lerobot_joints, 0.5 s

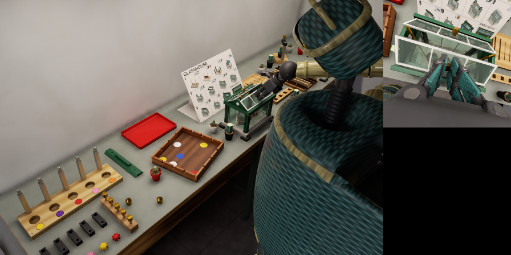R joints 130 88 36 120 -115 -47 35, 664 -503 207, 56 8 -82, 12 -99 -1, 11. Torso joints 806. Base. Camera -239 676 1134, 61 -49 -62, -63 -78 0
{"j1.pos": 130.1, "j2.pos": 87.9, "j3.pos": 36.1, "j4.pos": 120.4, "j5.pos": -115.0, "j6.pos": -46.9, "j7.pos": 34.8, "grip.pos": 10, "t1.pos": 805.8, "forward.pos": 0.0, "left.pos": 0.0, "turn_left.pos": 0.0}

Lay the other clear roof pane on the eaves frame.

{"j1.pos": 129.9, "j2.pos": 88.2, "j3.pos": 35.8, "j4.pos": 120.5, "j5.pos": -115.4, "j6.pos": -46.5, "j7.pos": 35.0, "grip.pos": 27, "t1.pos": 805.8, "forward.pos": 0.0, "left.pos": 0.0, "turn_left.pos": 0.0}
